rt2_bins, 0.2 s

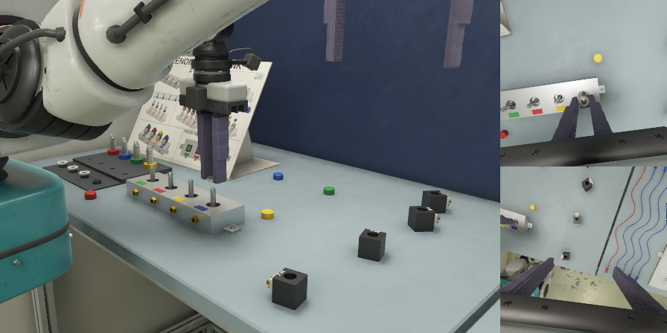R 360 -419 308, 0 0 -100, 0 -100 0, 128. L 433 -83 82, 0 0 -100, -15 -99 0, 23. Base. Camera -188 -635 339, 77 58 -28, 60 -80 1

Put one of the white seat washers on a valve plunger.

0 128 128 128 128 128 128 0 127 128 122 128 128 128 219 128 128 128
